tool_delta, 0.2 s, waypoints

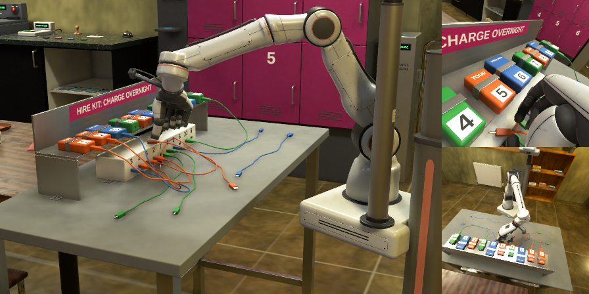R -196 492 1813, -25 97 4, 14 -1 99, 11, tips 24 43 155, 25 90 156, 9 61 105, -14 57 94, -30 55 85. Base. Camera 1401, 0 28 96, 100 0 0

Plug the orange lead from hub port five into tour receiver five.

R505500517500501500500t500500500i500500500m500500500r500500499l501500499 B500500500
